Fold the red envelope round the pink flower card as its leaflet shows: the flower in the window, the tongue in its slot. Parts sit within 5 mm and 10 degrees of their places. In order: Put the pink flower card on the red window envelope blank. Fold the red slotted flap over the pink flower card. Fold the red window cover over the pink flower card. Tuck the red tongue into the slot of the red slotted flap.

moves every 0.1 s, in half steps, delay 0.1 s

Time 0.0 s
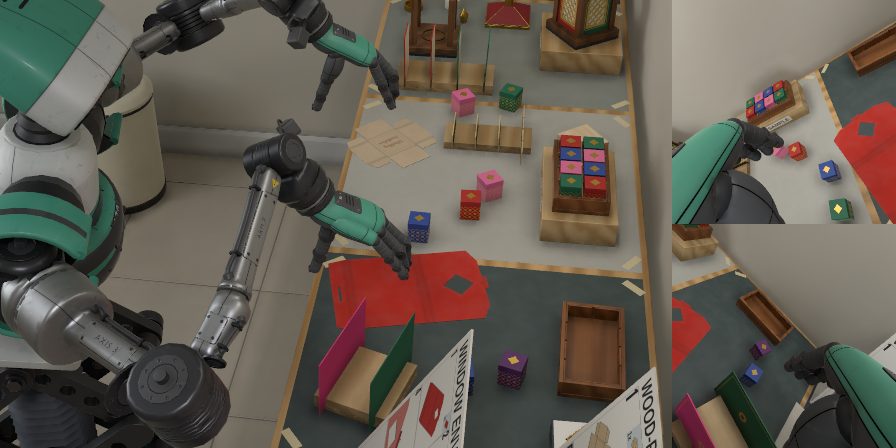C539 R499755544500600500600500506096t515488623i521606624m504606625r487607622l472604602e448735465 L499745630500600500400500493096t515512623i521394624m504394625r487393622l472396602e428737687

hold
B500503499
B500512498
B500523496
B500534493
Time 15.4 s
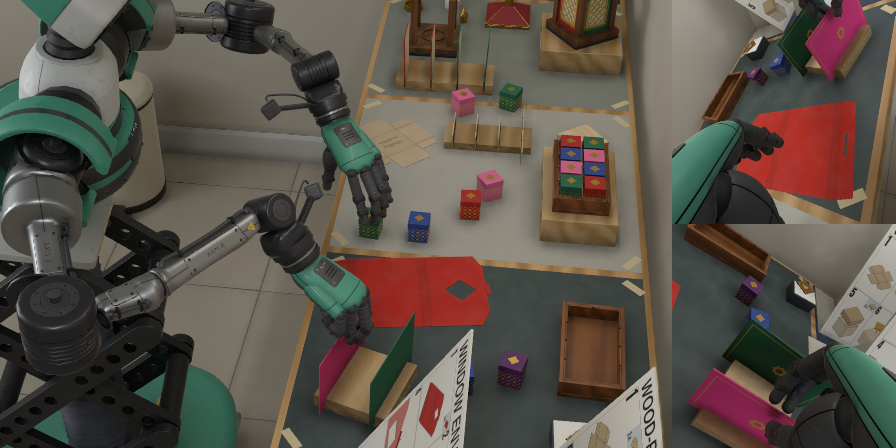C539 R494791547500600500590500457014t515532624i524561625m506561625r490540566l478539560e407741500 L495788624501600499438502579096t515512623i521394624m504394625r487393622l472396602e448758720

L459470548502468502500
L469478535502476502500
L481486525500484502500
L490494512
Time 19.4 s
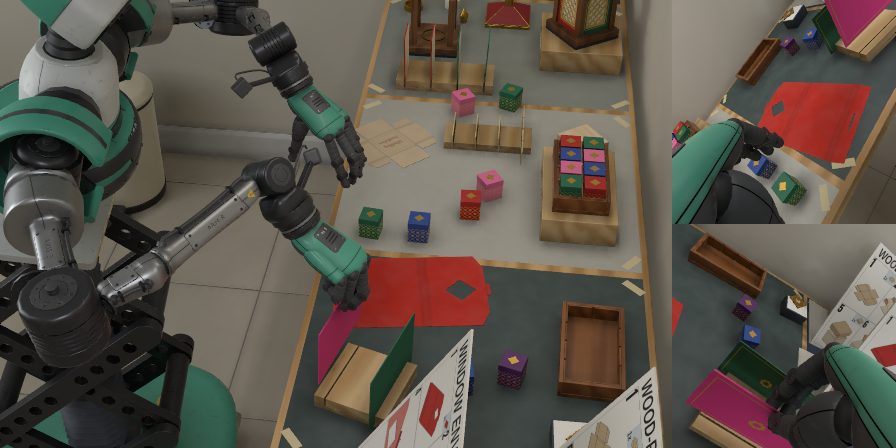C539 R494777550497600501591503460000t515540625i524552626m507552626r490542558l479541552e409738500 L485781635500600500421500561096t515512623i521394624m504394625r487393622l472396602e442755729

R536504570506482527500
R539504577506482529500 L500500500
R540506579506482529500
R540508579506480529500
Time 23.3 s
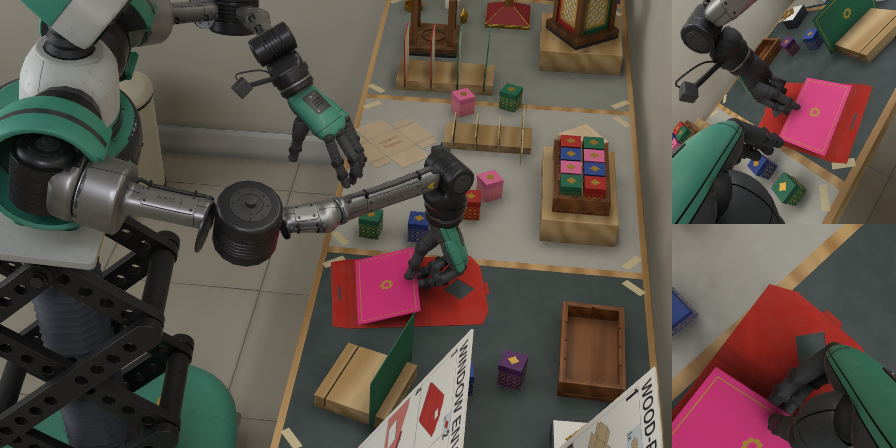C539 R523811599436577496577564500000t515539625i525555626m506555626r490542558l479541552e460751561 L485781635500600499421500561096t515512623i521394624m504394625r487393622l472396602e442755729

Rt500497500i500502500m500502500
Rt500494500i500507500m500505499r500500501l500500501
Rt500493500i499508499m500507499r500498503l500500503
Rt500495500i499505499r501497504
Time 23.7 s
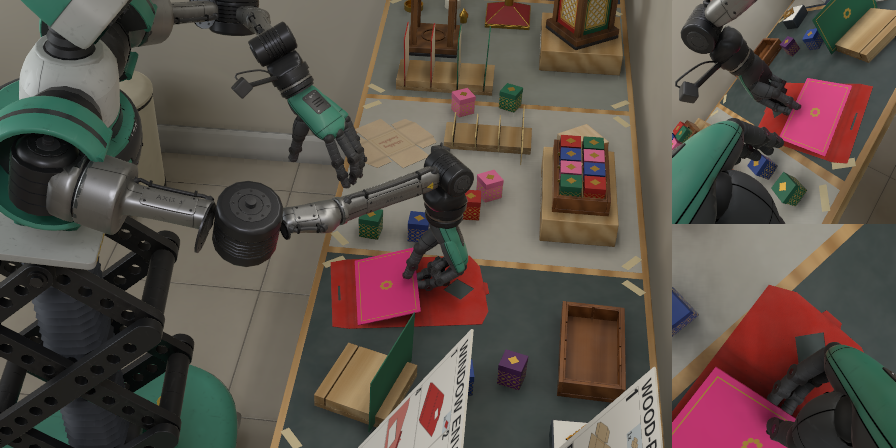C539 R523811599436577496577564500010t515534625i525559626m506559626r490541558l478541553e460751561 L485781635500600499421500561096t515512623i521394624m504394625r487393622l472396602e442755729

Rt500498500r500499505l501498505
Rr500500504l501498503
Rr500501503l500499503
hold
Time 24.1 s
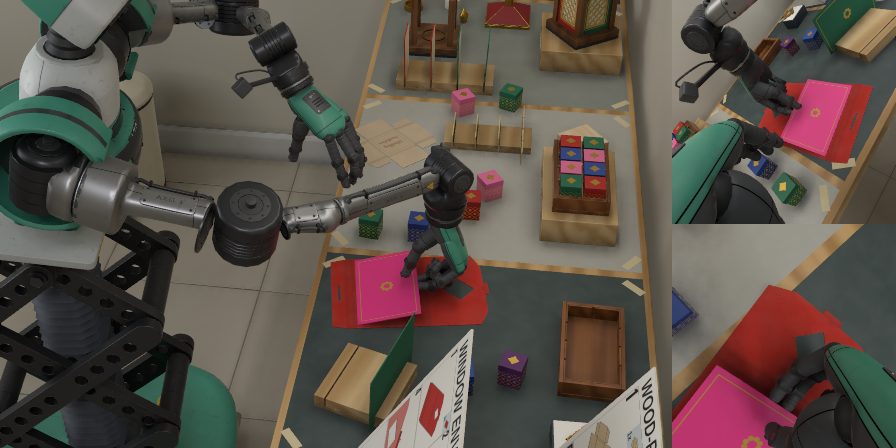C539 R523811599436577496577564500017t515531625i524563626m506563626r490540564l479539558e460751561 L485781635500600499421500561096t515512623i521394624m504394625r487393622l472396602e442755729

R502500500i500499500m500499500r500500502l500500502
R504500501
R509498502r500500501
R510496500
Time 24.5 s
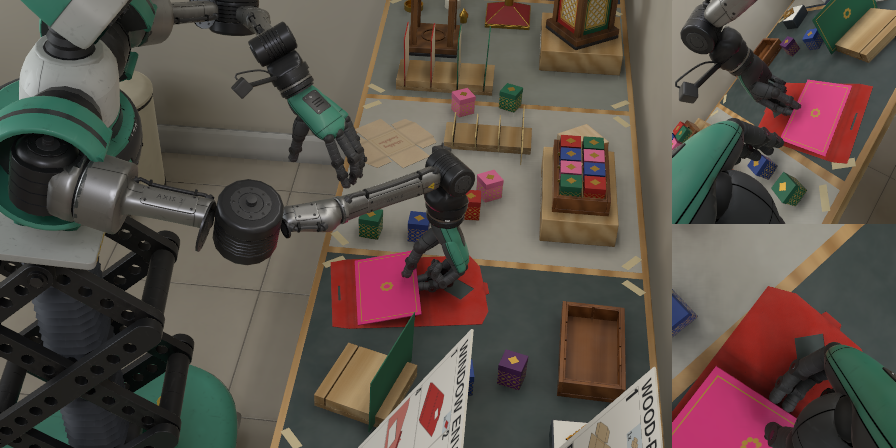C539 R523811599436577496577564500016t515531625i524562626m506562626r490540566l478539560e460751562 L485781635500600500421500561096t515512623i521394624m504394625r487393622l472396602e442755729

R510490500
R510480500
R510466500
R506456501
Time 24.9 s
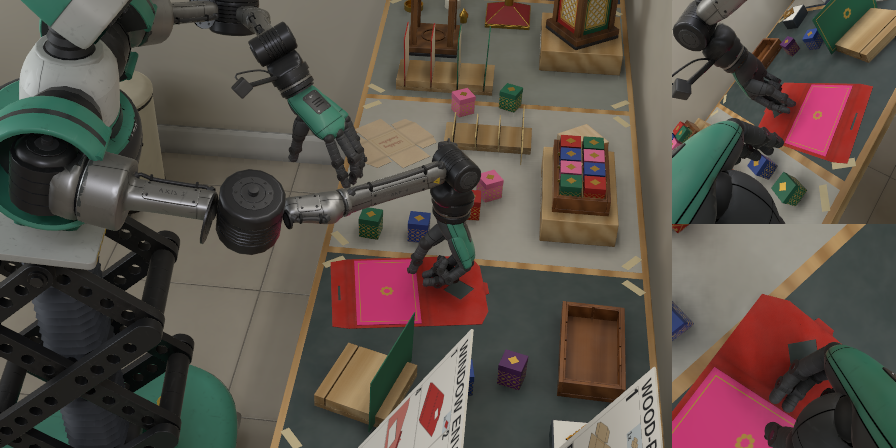C539 R526808599436577496577564500016t515531625i524562626m506562626r490540566l478539560e461749565 L485781635500600500421500561096t515512623i521394624m504394625r487393622l472396602e442755729

R504458501
R502468500
R500484500
hold
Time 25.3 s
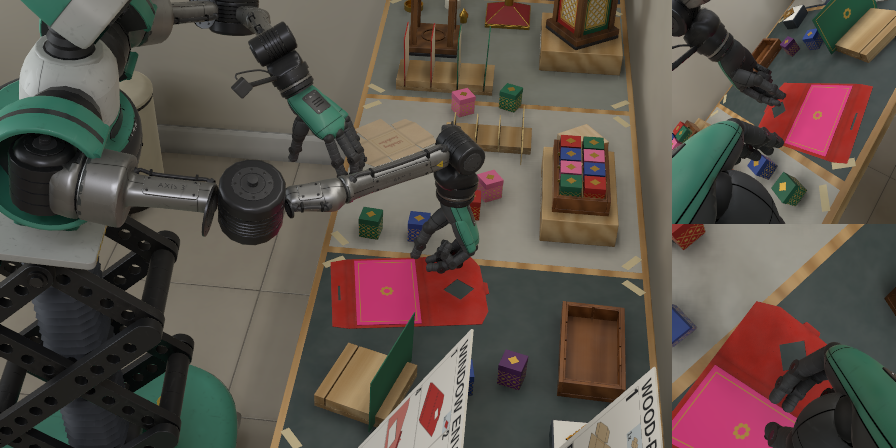C539 R527801599436577496577564500016t515531625i524562626m506562626r490540566l478539560e462745566 L485781635500600499421500561096t515512623i521394624m504394625r487393622l472396602e442755729

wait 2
Lt505497501i500497499
Lt533476502i501487494m500492499r500497499
Lt557446489i503478488m500481495r499488496l498496497
Lt553420469i505469477m500467487r497476488l494493495
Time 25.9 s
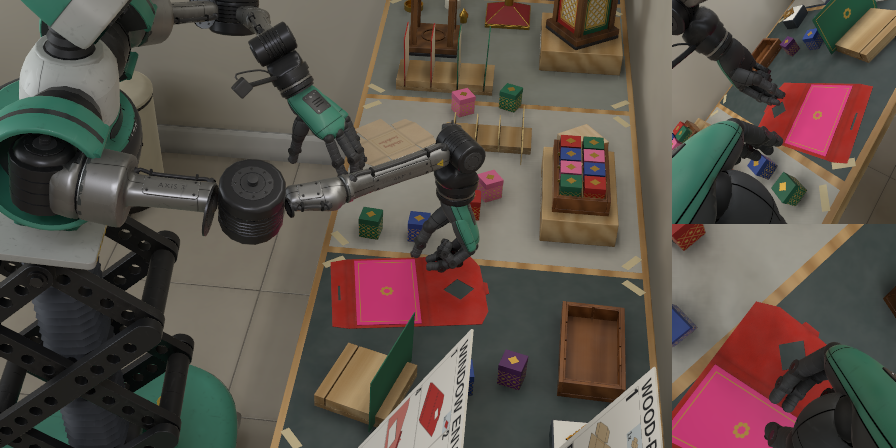C539 R527800599436577496577564500016t515531625i524562626m506562626r490540566l478539560e462745566 L485781635500600499421500561096t525507625i521390623m504392625r487393621l472396602e442755729

Lt516412454i504475479m500464480r496473484l491487489
Lt486435462m500479487r497481487l490484486
Li501493493m500489491r498488490l494489489
Lt488490496i499500500m500498498
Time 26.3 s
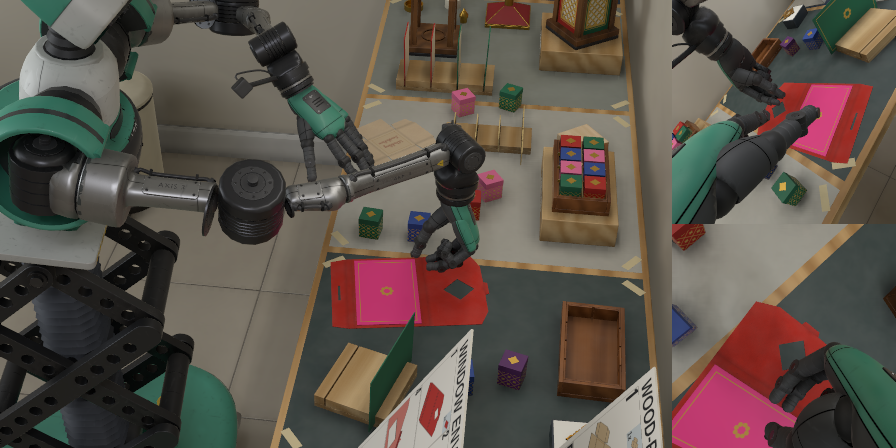C539 R527800599436577496577564500016t515531625i524562626m506562626r490540566l478539560e462745566 L485781635500600499421500561038t572410582i526362603m504353608r484364606l464385595e442755729

Lt496505505i494521516m500521513r500506505l499499499
Lt493520511i491555528m500570517r502545519l501520512
Lt483534510i493579521m501598483r505588501l509560509
Lt471543501i498569507m502578456r506586463l515576480
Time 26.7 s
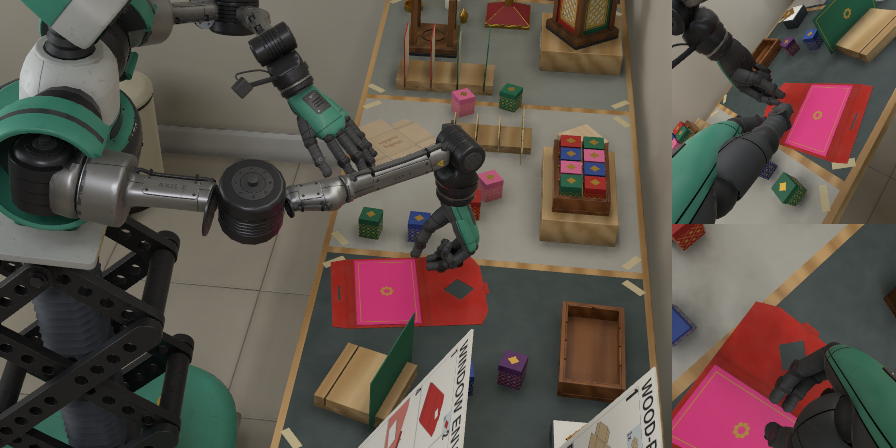C539 R527800599436577496577564500016t515531625i524562626m506562626r490540566l478539560e462745566 L485781635500600499421500561011t557406584i520382618m504378622r484373612l462385594e442755729

Lt472537493i501540497m502536455r505552446l513555458
Lt480524495l509520464
Lt491510498i500507498m500501493l503502483
Lt496502497i500506498m500500497l501500494
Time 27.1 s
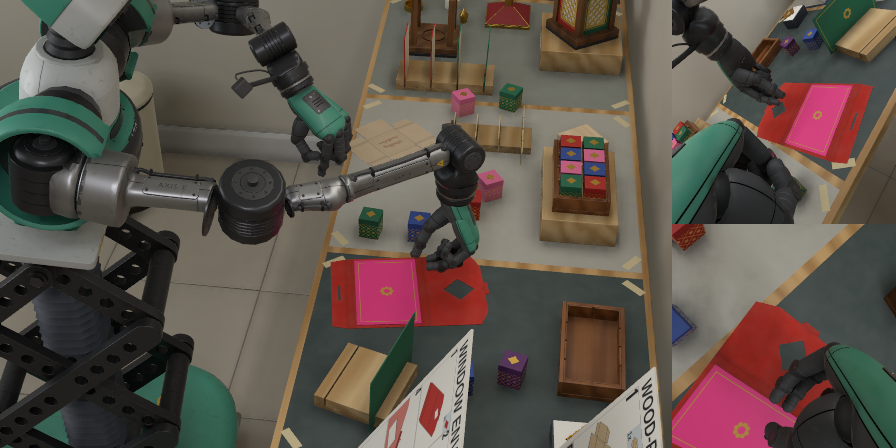C539 R527800599436577496577564500016t515531625i524562626m506562626r490540566l478539560e462745566 L485781635500600499421500561000t526452583i518449625m506456577r490460569l477462566e442755729

Lt508488507
Lt508488507
Lt508488507
Lt507486501
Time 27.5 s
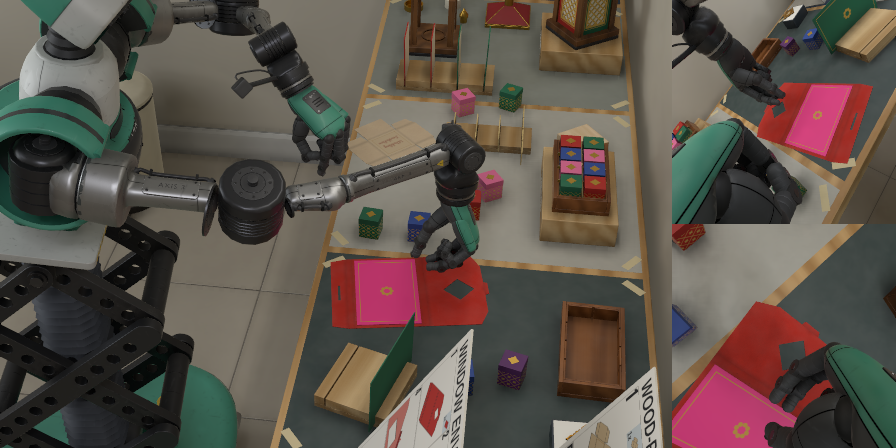C539 R527800599436577496577564500016t515531625i524562626m506562626r490540566l478539560e462745566 L485781635500600499421500561000t529448588i517449625m506456574r490460567l478462560e442755729

Lt505485497
Lt504484495
Lt501484492
Lt500486493
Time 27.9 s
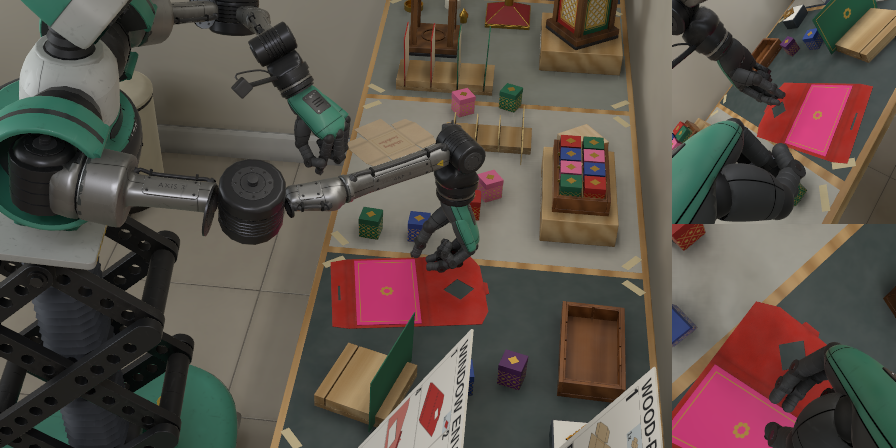C539 R527800599436577496577564500016t515531625i524562626m506562626r490540566l478539560e462745566 L485781635500600499421500561000t536431588i518454624m506456574r490460566l478462560e442755729

Lt500491495
Lt501495499
Lt500498501
hold
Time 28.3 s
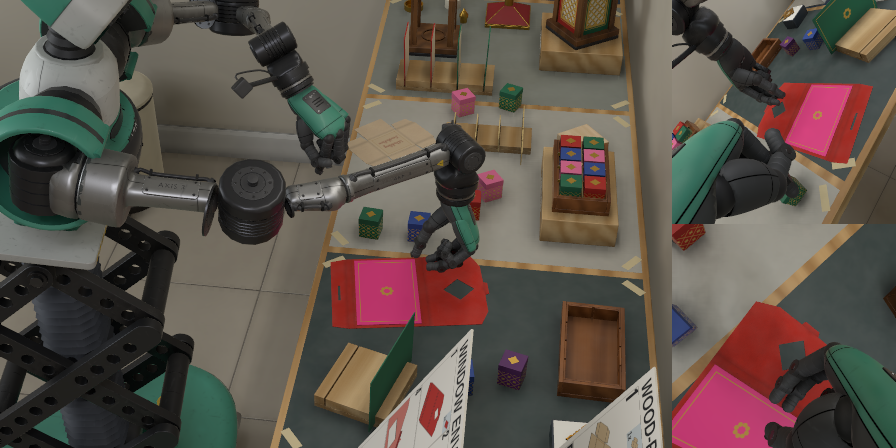C539 R527800599436577496577564500016t515531625i524562626m506562626r490540566l478539560e462745566 L485781635500600499421500561000t537418583i518454624m506456574r490460566l478462560e442755729

Lt499499501
Rt500499500i500503500m500500499
Rt500490502i499513503m499492493
Rt500475502i498528502m499481476 Lt499499500
Rt500464499i495535499m500483462
Rt501467496i493530495m501490462
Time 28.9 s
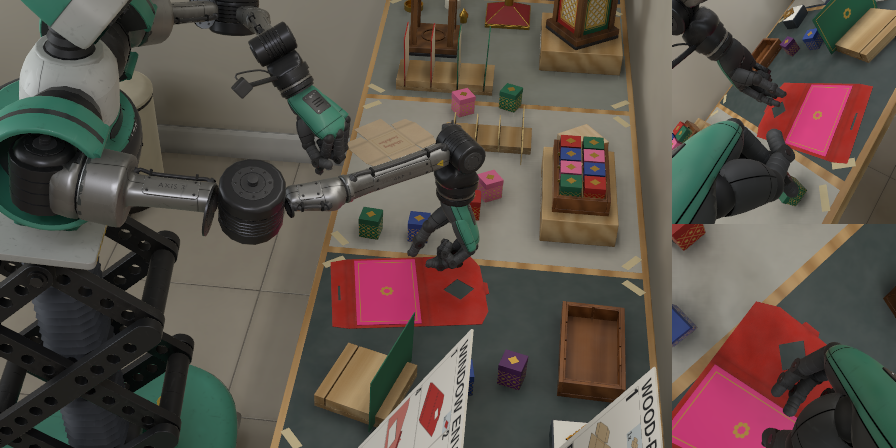C539 R527800599436577496577564500028t515521627i523576628m505552616r490540566l478539560e462745566 L485781635500600499421500561000t537418586i517454624m506456574r490460566l478462560e442755729

Ri494517496m501500475 Lt499499500
Ri496507498m501501488
Lt498499500
Rm500500498
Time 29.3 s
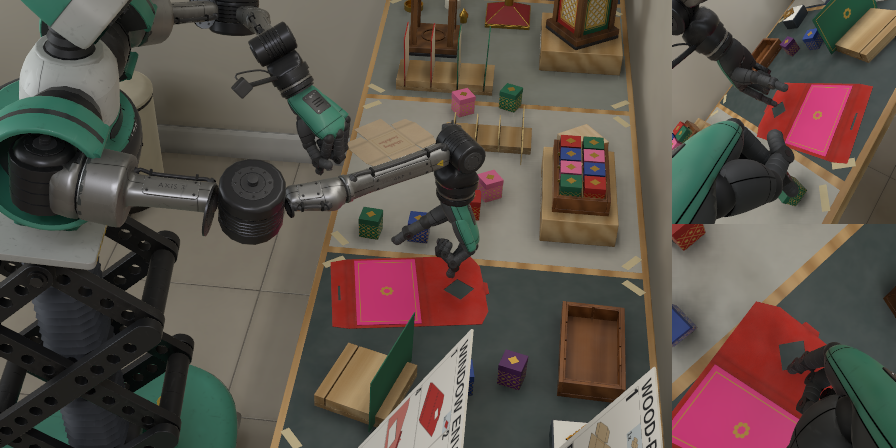C539 R527800599436577496577564500071t516489623i516606624m506544577r490540566l478539560e462745566 L485781635500600499421500561000t537418587i517454624m506456574r490460566l478462560e442755729

hold
hold
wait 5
Re502488500
Re503480497
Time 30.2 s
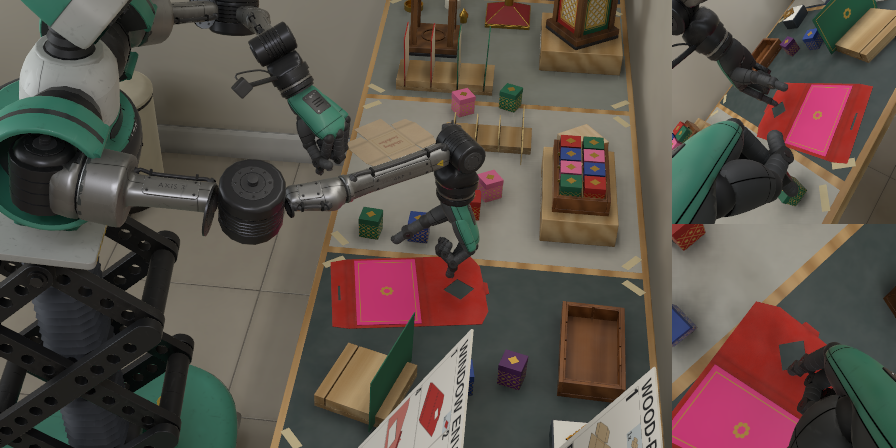C539 R527800599436577496577564500071t516488623i515604624m506544575r490540566l478539560e462745566 L485781635500600499421500561000t536418587i517453624m506456574r490460566l478462560e442755729

R500498500500500500500e502478498
Re502482500
hold
R500500500
